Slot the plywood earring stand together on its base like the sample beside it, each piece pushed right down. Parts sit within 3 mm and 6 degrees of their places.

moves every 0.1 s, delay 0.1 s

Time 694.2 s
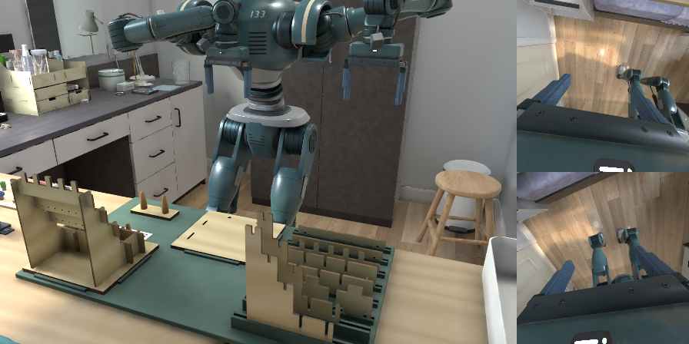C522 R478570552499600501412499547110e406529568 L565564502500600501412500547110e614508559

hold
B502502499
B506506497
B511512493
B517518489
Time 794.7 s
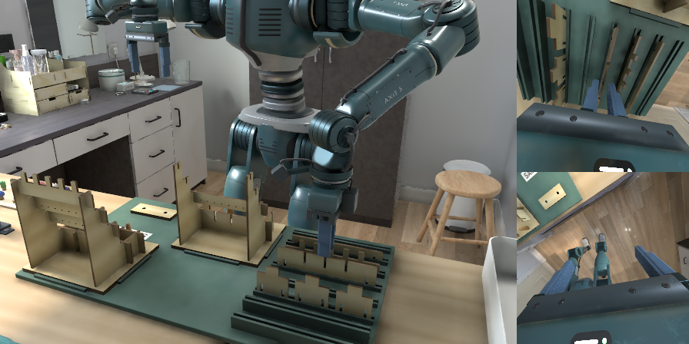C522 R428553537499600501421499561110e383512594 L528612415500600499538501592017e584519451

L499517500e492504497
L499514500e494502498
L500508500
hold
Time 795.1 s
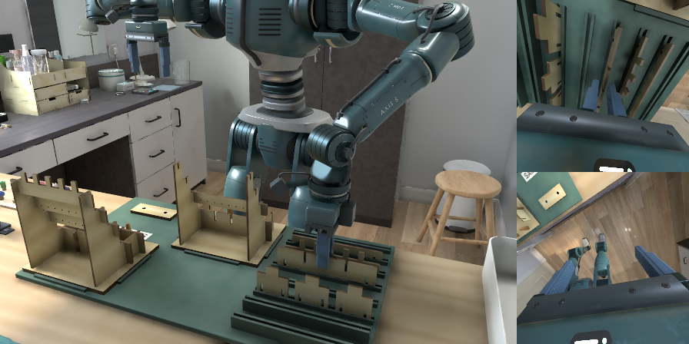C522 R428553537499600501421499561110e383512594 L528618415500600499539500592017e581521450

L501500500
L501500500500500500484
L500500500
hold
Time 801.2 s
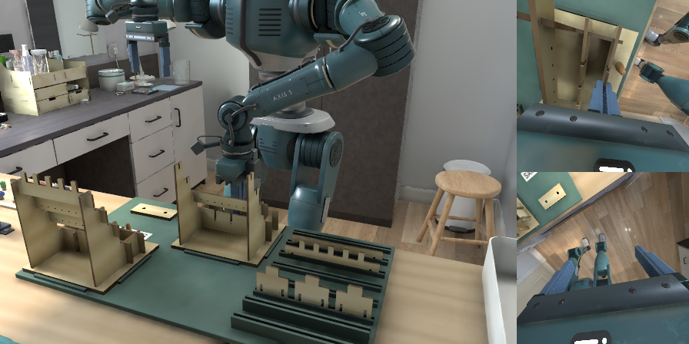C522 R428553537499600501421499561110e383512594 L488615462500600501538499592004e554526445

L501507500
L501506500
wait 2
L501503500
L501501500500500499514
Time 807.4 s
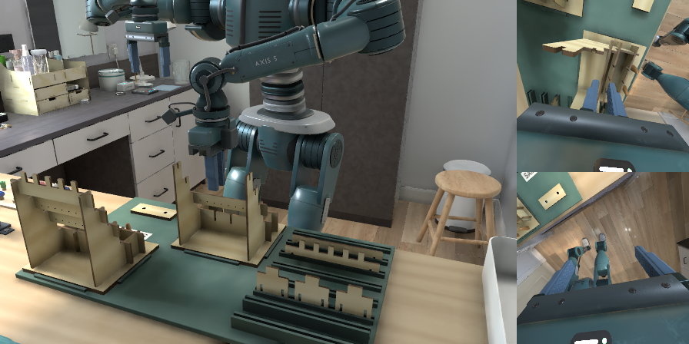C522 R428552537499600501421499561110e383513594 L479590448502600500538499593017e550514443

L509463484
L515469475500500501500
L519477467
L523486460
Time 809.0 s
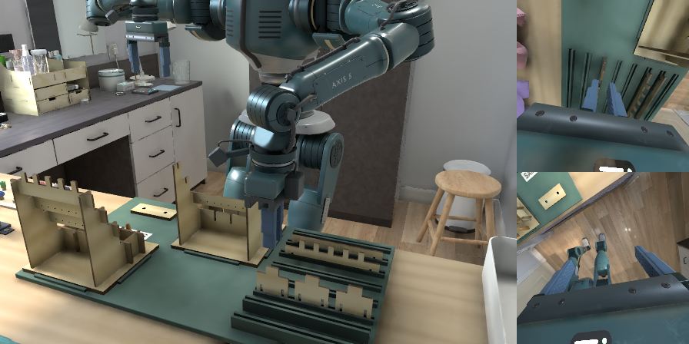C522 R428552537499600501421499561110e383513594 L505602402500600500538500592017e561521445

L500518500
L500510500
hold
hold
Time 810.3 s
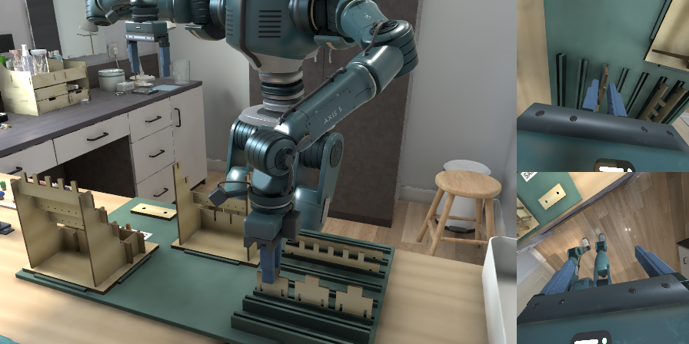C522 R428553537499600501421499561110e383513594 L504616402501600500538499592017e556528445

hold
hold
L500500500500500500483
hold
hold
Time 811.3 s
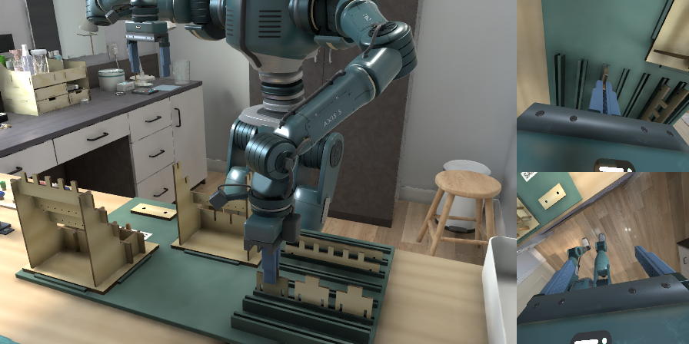C522 R428553537499600501421499561110e383513594 L504616402501600500538499592004e557527445

L500471501
L500464502e512480499
L501460505500497500500e515476500
L503460511500494500500
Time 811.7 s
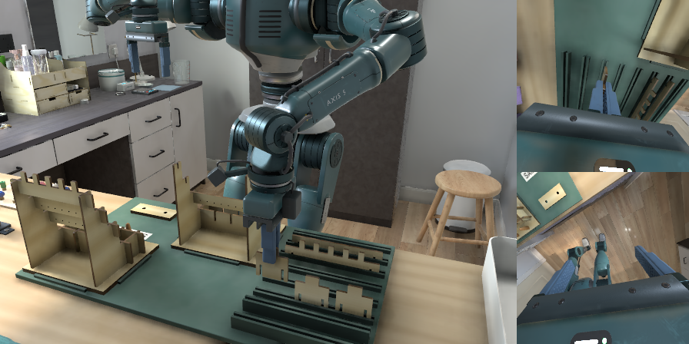C522 R428553537499600501421499561110e383513594 L504602402501600500538500593004e562519444

L505462519500490500500
L506467526500487500500
L507477531500484500500
L508486534501482500500
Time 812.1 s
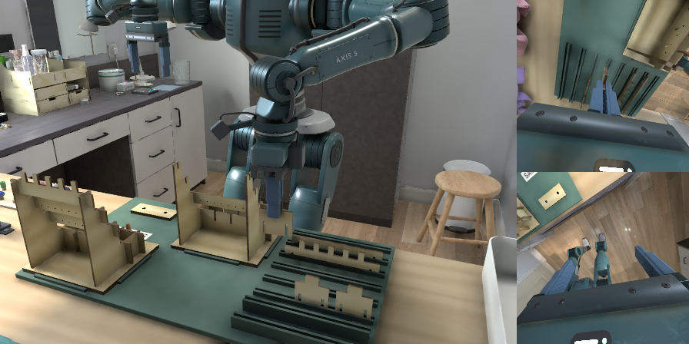C522 R428553537499600501421499561110e383513594 L506586412500600499521501598004e573513446

L509494535501481500500
L508498535500481500500
L507500534500481500500
L506501533501481500500e513498506
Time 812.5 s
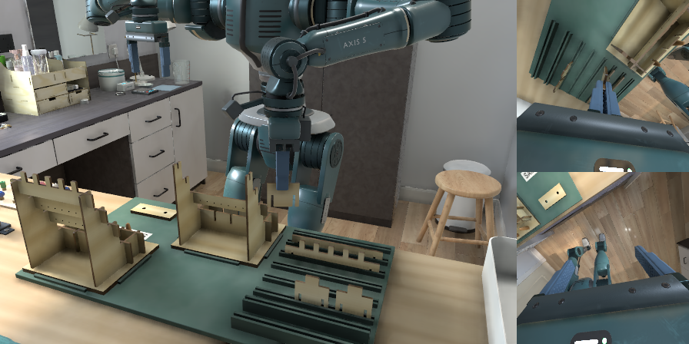C522 R428553537499600501421499561110e383513594 L510583427501600499493501600004e581512450

L503502531501482500500e507497504
L499502529500482501500
L494501526500481501500
L490501524500481500500
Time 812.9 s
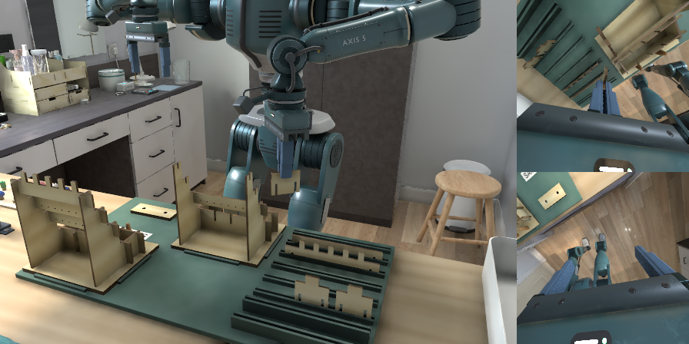C522 R428553537499600501421499561110e383513594 L511584441500600499465501594004e584512451

L485502522500481500500
L481502520501481500500
L477502517501482500500
L474502515500482501500
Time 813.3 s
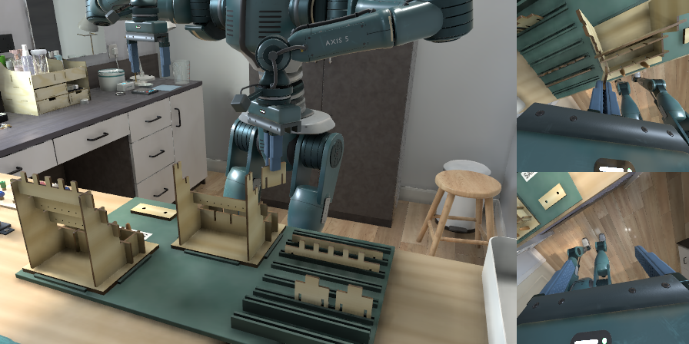C522 R428553537499600501421499561110e383513594 L504585450500600499440501580004e575513447

L470502513500481501500
L467502512500481500500e465500491
L466503511500481500500e463499493
L467503511500482501500
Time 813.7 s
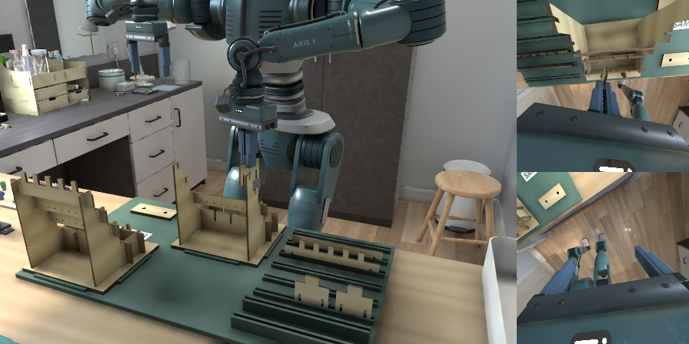C522 R428553537499600501421499561110e383513594 L490586456501600499420501560004e560513444

L470507510500484501500
L475513508500486501500
L484523505500491500500
L493529501500496500500
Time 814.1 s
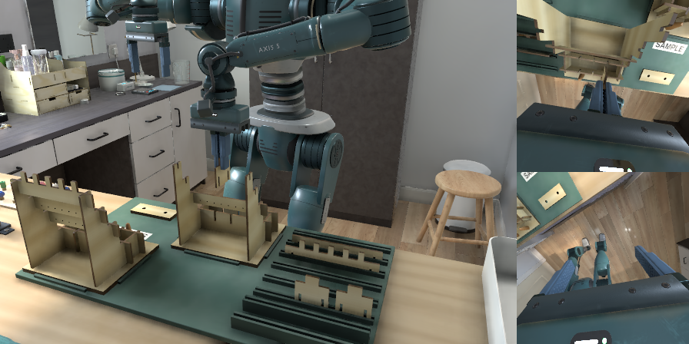C522 R428553537499600501421499561110e383513594 L478590460500600499408500540004e548517444

L499526500
L500518500
L500509500
hold
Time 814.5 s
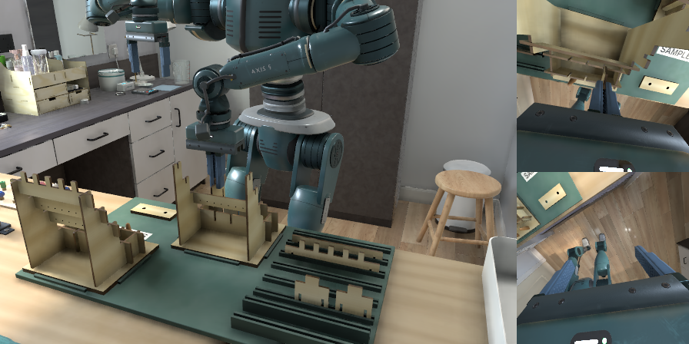C522 R428553537499600501421499561110e383513594 L477600460500600499407500538004e547522444

hold
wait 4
L500501499
L501502499501500500500
L501503500
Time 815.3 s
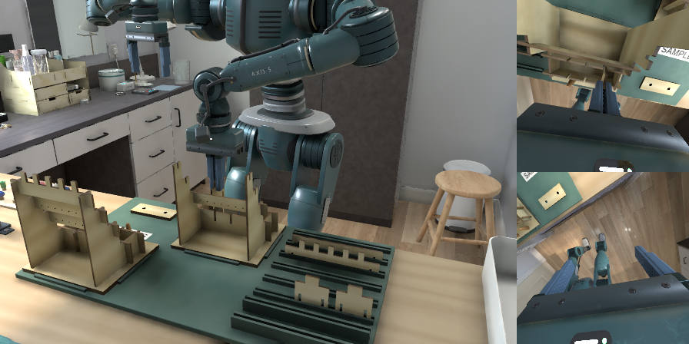C522 R428553537499600501421499561110e383513594 L477601460500600499408500538004e547522444

L501503500
L500506500
L500508500e498500500
L500509500
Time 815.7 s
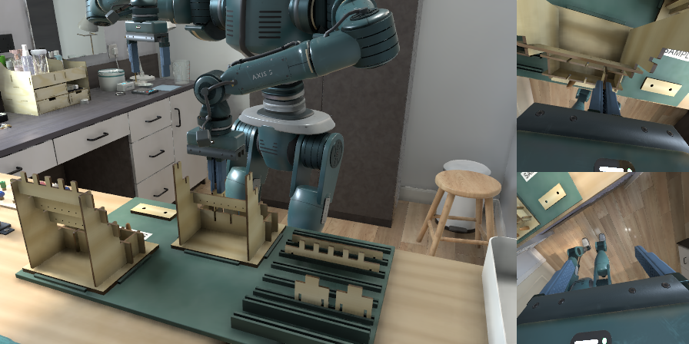C522 R428553537499600501421499561110e383513594 L478603460500600500408500538004e547522444

L500509499
L500511500
L500512500
L500512499
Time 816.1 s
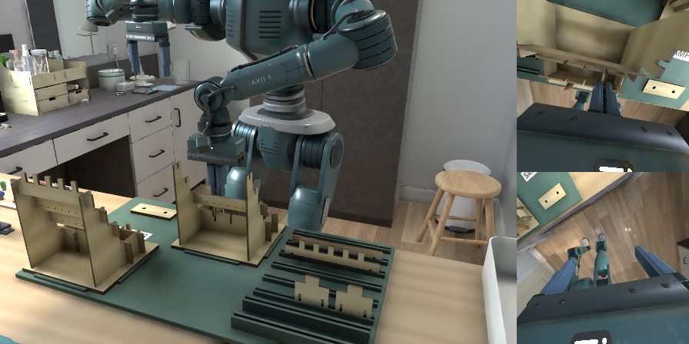C522 R428552537499600501421499561110e383513594 L477606460500600500408500538004e546524444

L500512499
L500512500
L500511500
L501510500
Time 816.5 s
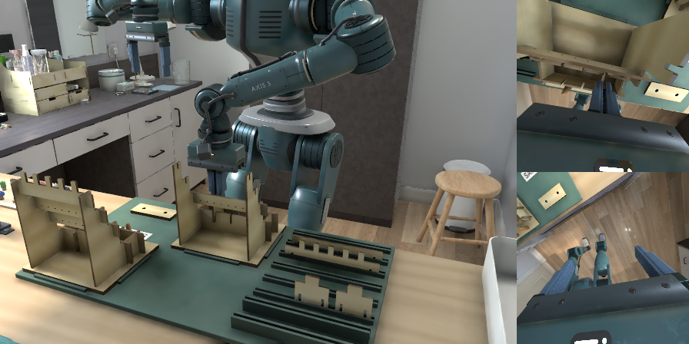C522 R428552537499600501421499561110e383513594 L477609460500600500408500538004e546525445

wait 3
L502509499
L502508499
hold
L503507499
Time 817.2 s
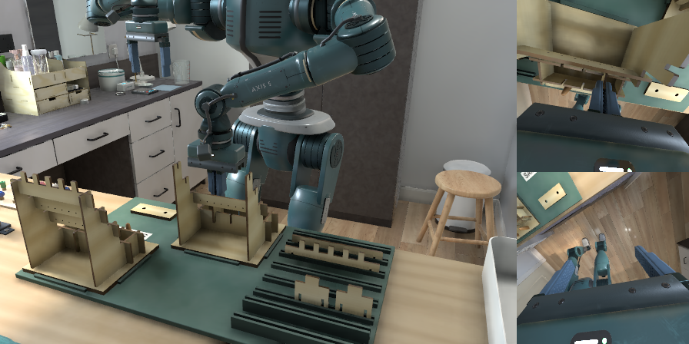C522 R428553537499600501421499561110e383513594 L477609460500600500408500538004e546525445

L503507498
L502507499
L501508499
hold
hold
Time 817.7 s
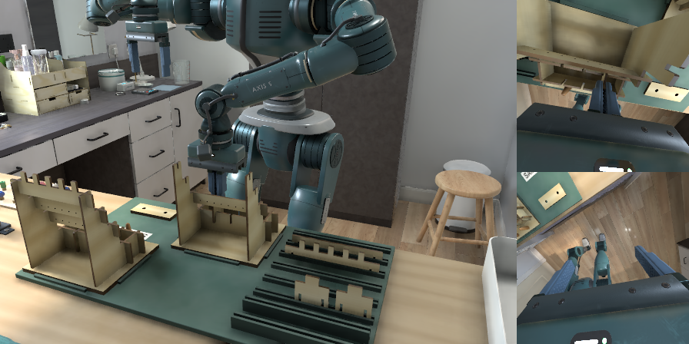C522 R428552537499600501421499561110e383513594 L477609460500600500408500538004e546525445

hold
L502508499
L503507498
hold
L504507498
hold
L502508499
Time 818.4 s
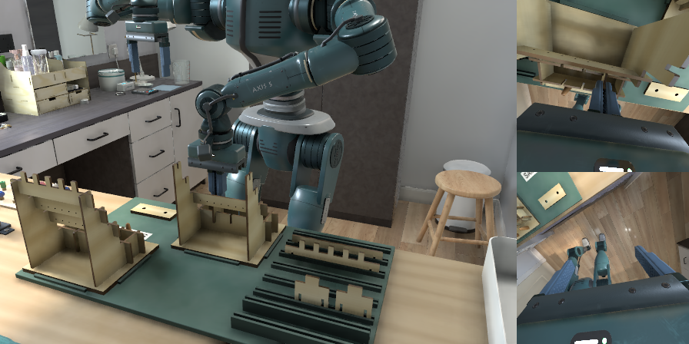C522 R428553537499600501421499561110e383513594 L478609460499600500408499538004e547525445

L501508499
hold
L501506499
hold
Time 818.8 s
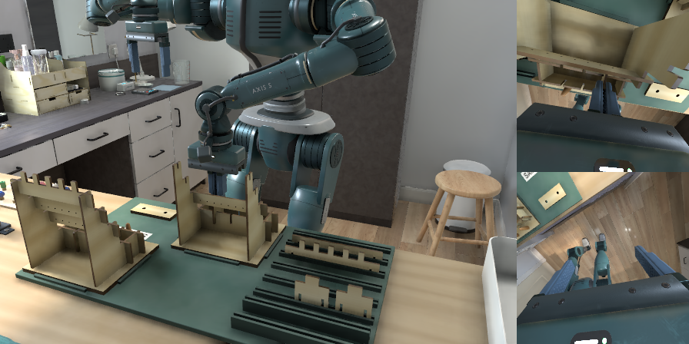C522 R428552537499600501421499561110e383513594 L477609460500600500408500538004e546526445

hold
L501509500499500500500
L501512500
L500514499
L500514499
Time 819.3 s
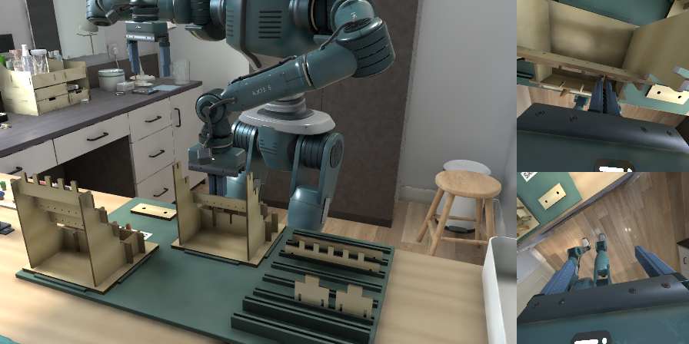C522 R428552537499600501421499561110e383513594 L477612460500600500408500538004e545527445

L501513500499500500500
L502513500
L502510500
hold
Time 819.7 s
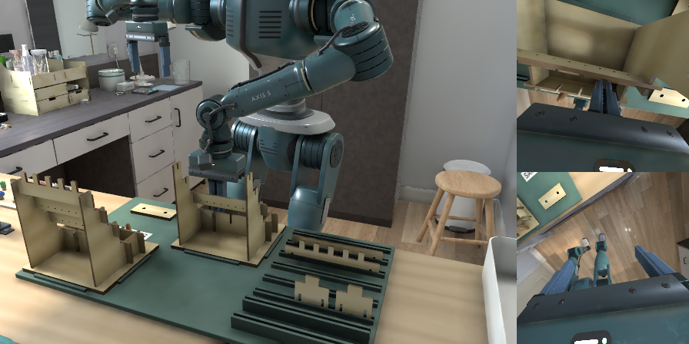C522 R428552537499600501421499561110e383513594 L477614460499600499408500538004e545528445

hold
L502505500
L502501500500500499514
L501500500
hold
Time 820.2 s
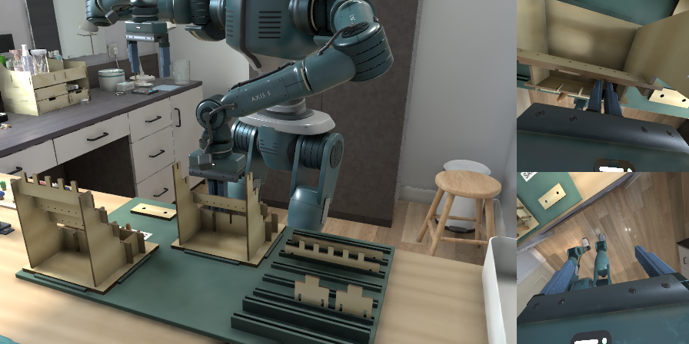C522 R428553537499600501421499561110e383513594 L478614460500600498408501538016e545528445

hold
hold
hold
L501492500
L501482500e503489498
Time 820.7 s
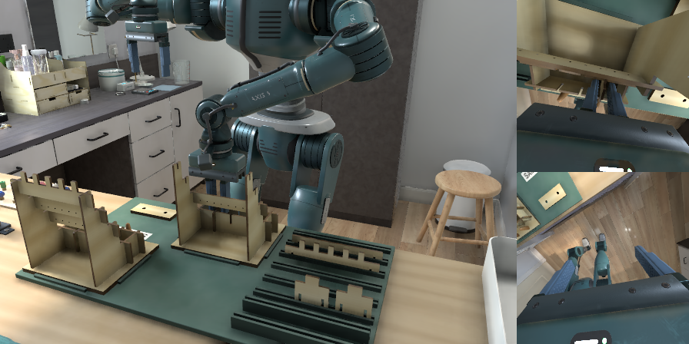C522 R428552537499600501421499561110e383513594 L478613460500600499408501538018e545528445

L501473499e505483497
L504470499500502500500e509482497
L512475496500507500500
L521484493501511500500
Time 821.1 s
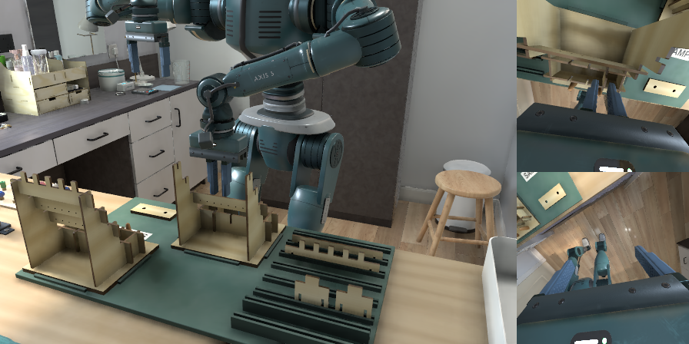C522 R428553537499600501421499561110e383513594 L480601459500600498409501543018e550520444

L528492490501514500500
L533498488500517500500
L535501487500518499500
L534501487500518499500
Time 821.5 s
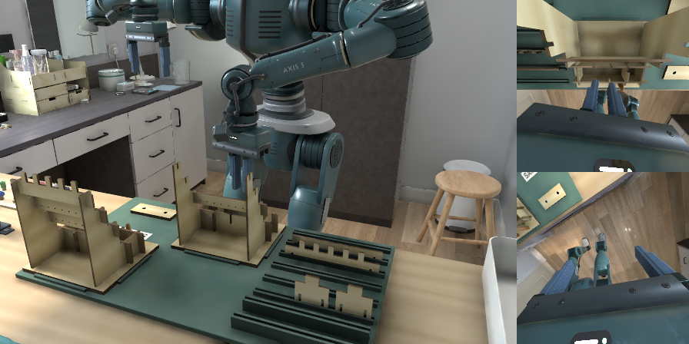C522 R428553537499600501421499561110e383513594 L494599454500600499422500563018e565518445

L532501486500518499500e532495507
L531500484500519500500e528493508
L528501482500519500500
L524501480500518499500
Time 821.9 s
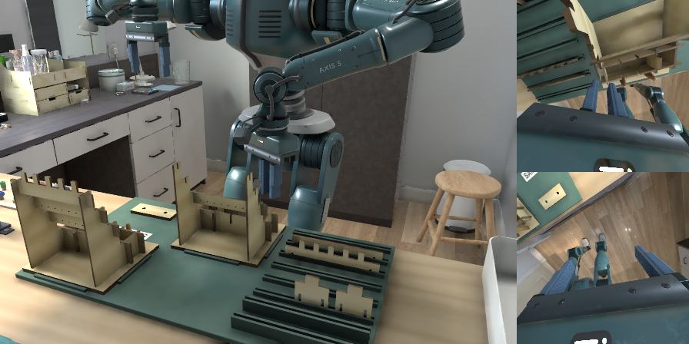C522 R428553537499600501421499561110e383513594 L508599447499600499443500582018e578516448

L521501477500518499500
L518501475500518500500
L515501472500518500500
L512502470500519500500
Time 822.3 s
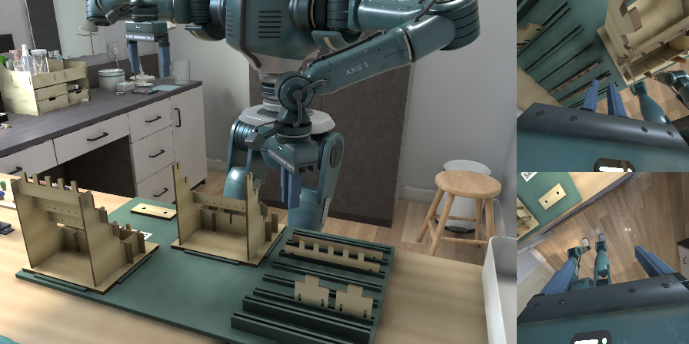C522 R428552537499600501421499561110e383513594 L517599434500600500471500596018e584516451

L508502468500519500500
L505502466500518499500
L504502464499518499500
L503502463499519500500
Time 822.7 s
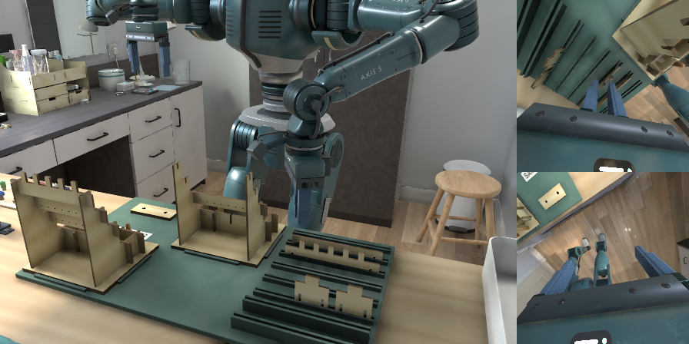C522 R428553537499600501421499561110e383513594 L519600421501600500495500600018e582516450

L502502463500519500500e485500494
L502502463500518500500e482501493
L503502464499518500500e483503494
L503502466499517500500e483504495
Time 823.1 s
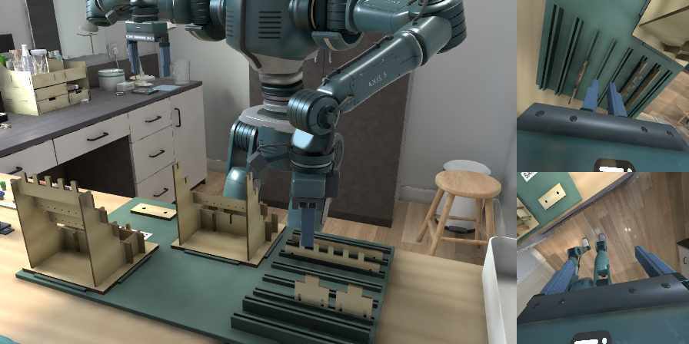C522 R428553537499600501421499561110e383513594 L520601404500600500523500597018e575517447

L502504473500514500500
L501508482500510500500
L501512490
L500513496
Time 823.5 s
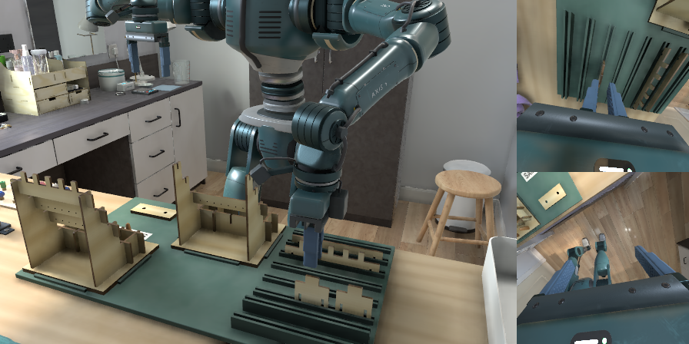C522 R428553537499600501421499561110e383513594 L521605395500600500538500593018e569520446

L500508500
L500503500
hold
L500500500500501500500
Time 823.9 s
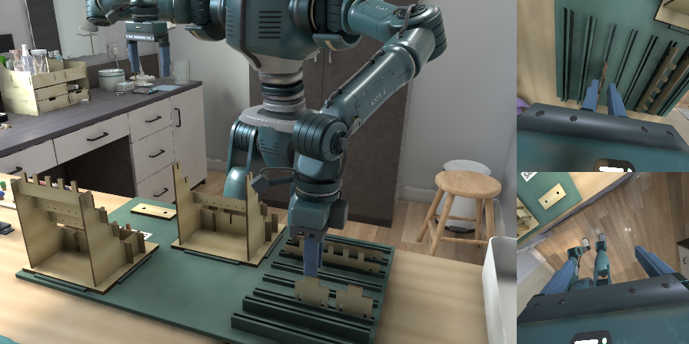C522 R428553537499600501421499561110e383513594 L521607395500600500538500593018e568521446

hold
hold
L499505501
L499511501
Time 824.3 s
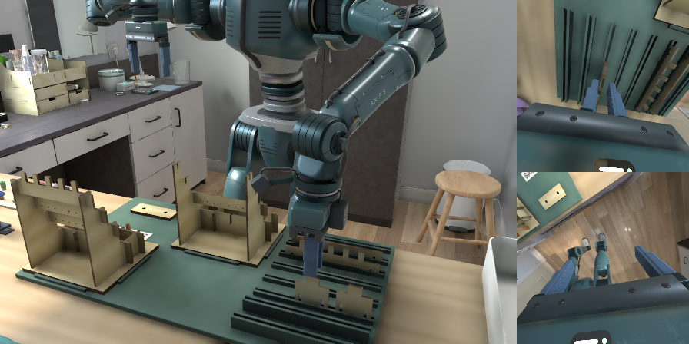C522 R428553537499600501421499561110e383513594 L520608395500600500538500592018e568522446

L499515500
L499517500
L499515500500501500500
L500510500
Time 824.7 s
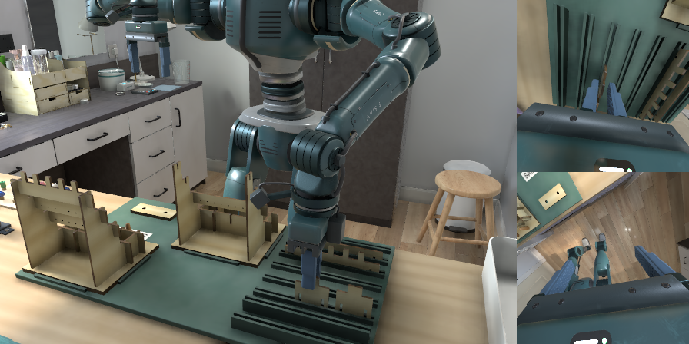C522 R428553537499600501421499561110e383513594 L520614396500600500539500592018e565525446

L500504500
hold
hold
L500501500500500500483
hold
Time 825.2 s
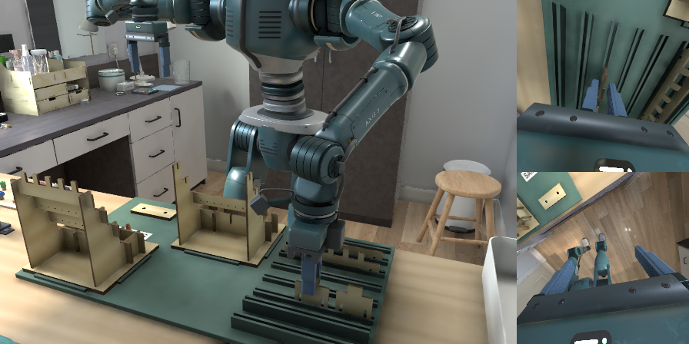C522 R428553537499600501421499561110e383513594 L520616396500600500539500592017e565526446

L500500500
hold
hold
hold
L500491500
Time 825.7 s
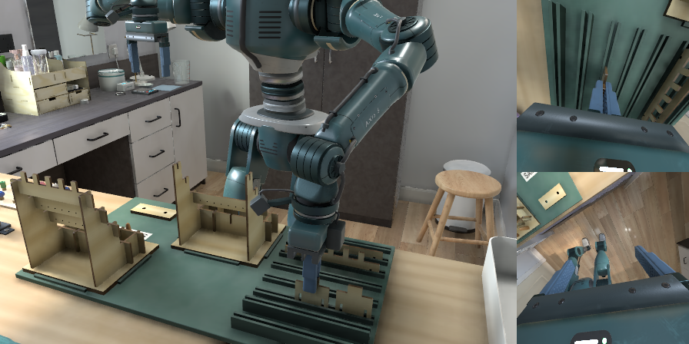C522 R428553537499600501421499561110e383513594 L520616396500600500539500592004e565526446

L500482500
L500473502500499500500e509482500
L500468506500497500500e512481500
L500473514500493500500
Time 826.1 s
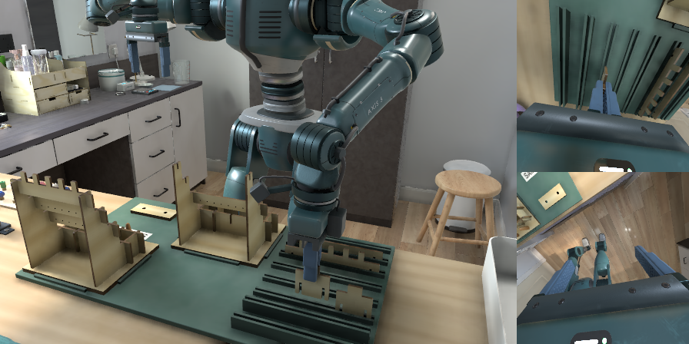C522 R428552537499600501421499561110e383513594 L520606396500600499538500592004e569519446

L501483523500489500500
L501490532500486500500
L501495537501483500500
L501497538501482500500
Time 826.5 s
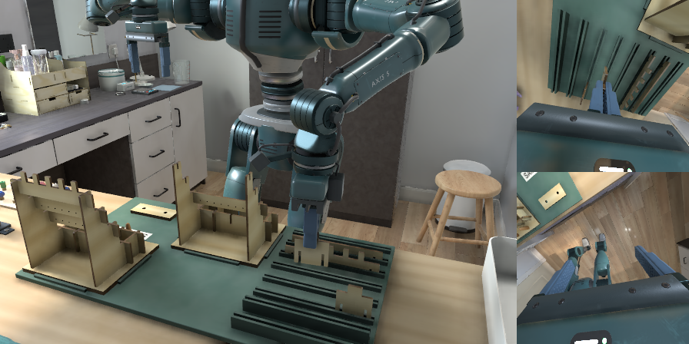C522 R428553537499600501421499561110e383513594 L520599408500600499521501598004e579516449

L501497539501481500500
L501497539500481500500
L501497539500482500500
L501497539501481500500e513496506
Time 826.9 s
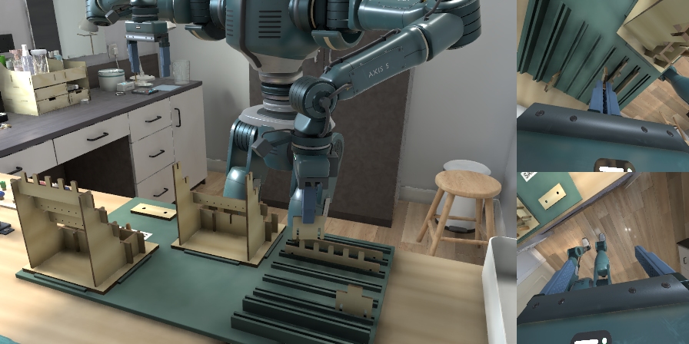C522 R428553537499600501421499561110e383513594 L521598425500600499492501600004e587515452

L501497539501481500500
L500497538501481500500
L498497536500481500500
L494497532500482500500
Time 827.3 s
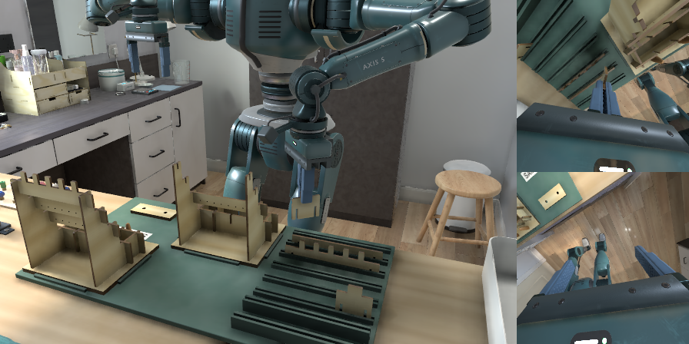C522 R428553537499600501421499561110e383513594 L521596442500600500464501593004e591515454

L490498528501482500500
L485499522501481500500
L480499518500481500500
L474499513500482500500
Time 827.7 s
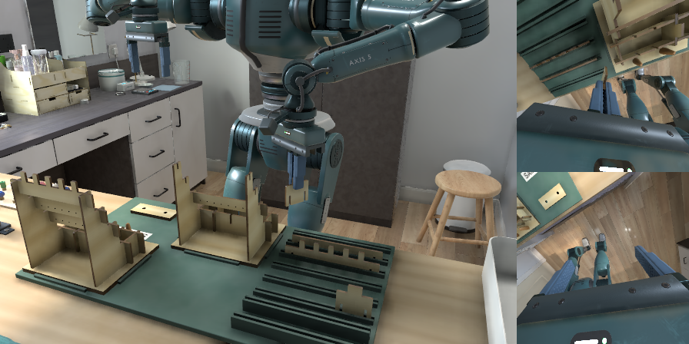C522 R428553537499600501421499561110e383513594 L516596453500600500440500580004e586516451

L469499508500482501500e470500487
L465499504500481501500e464500487
L463500501500481501500e463500488
L462500500501482500500
